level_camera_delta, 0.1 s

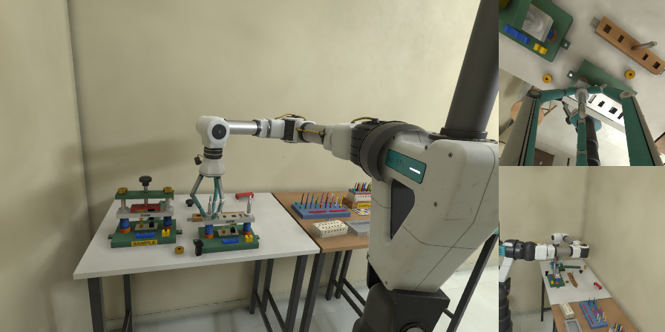R -97 403 744, 0 100 0, 95 0 30, 23, tips 0 -18 199, 16 9 199, -16 9 199. Base. Camera 515, 3 28 96, 100 -10 0

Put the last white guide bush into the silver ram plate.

R500500500500500500485t500507498i492494497m508494497 B500500500
